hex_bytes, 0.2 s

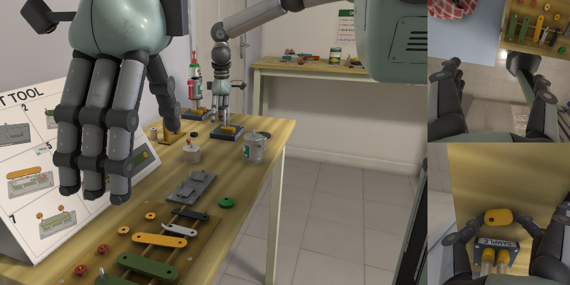R 28 401 1232, 1 100 -1, -14 -1 -99, 50, tips 0 -35 145, 23 100 132, 0 33 147, -23 100 132. L -73 122 288, 0 100 0, 30 0 96, 126, tips 0 76 145, 23 -74 147, 0 -74 147, -23 -74 147. Base. Camera 1269, -1 39 92, 100 1 0

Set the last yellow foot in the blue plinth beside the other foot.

7FE7FF7F4800800800BAF80081D7EF8007EF80A8007C37E88007EF80A800800800800800800000800800800800800800800800800800800800800800800
